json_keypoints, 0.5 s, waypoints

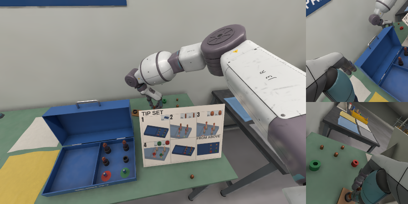R 760 -124 90, 0 0 -100, -43 -90 0, 3, tips 22 45 153, 30 66 154, 6 71 155. L 487 496 357, 1 1 -100, -90 44 -1, 119, tips 22 14 152, 30 -130 154, 6 -130 154. Base. Head -10 42. Camera 199 -15 649, 73 -13 -67, -17 -98 0
{"right": {"points": [760.0, -123.8, 210.3, 765.3, -113.9, 90.3, 755.2, -134.8, 90.3], "thumb": [21.7, 44.5, 152.8], "index": [30.0, 65.6, 153.9], "middle": [5.7, 70.7, 154.6]}, "left": {"points": [485.5, 495.3, 476.7, 424.9, 526.9, 356.0, 549.6, 465.3, 357.4], "thumb": [21.5, 13.7, 151.9], "index": [29.9, -129.6, 153.6], "middle": [5.8, -130.1, 154.5]}, "base": [0.0, 0.0, 0.000], "head": [-0.174, 0.732]}

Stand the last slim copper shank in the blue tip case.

{"right": {"points": [760.0, -123.5, 215.0, 764.5, -115.1, 95.0, 755.8, -133.1, 95.1], "thumb": [21.9, 56.6, 149.0], "index": [29.5, 59.6, 151.5], "middle": [6.0, 64.0, 151.5]}, "left": {"points": [485.4, 495.3, 476.9, 424.8, 526.8, 356.2, 549.4, 465.3, 357.6]}}
